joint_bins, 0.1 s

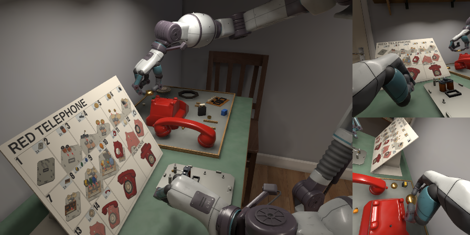R joints 47 63 -35 100 63 -56 6, 700 -418 132, 0 0 -100, 94 33 0, 17, tips 24 32 134, 26 82 136, 9 56 78. L joints 49 37 -46 79 125 -29 -56, 772 83 56, 14 -71 -69, -70 42 -57, 0, tips 30 -53 101, 26 -59 153, 8 -54 93. Torso joints 523. Base. Camera 924 523 503, -31 -84 -44, -94 34 1

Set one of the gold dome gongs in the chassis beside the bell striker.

125 126 127 140 114 123 148 4 128 128 128 128 128 128 128 128 128 128 128 128 128 128 128 128 0 128 128 128 128 128 128 128 128 128 128 128 128 128
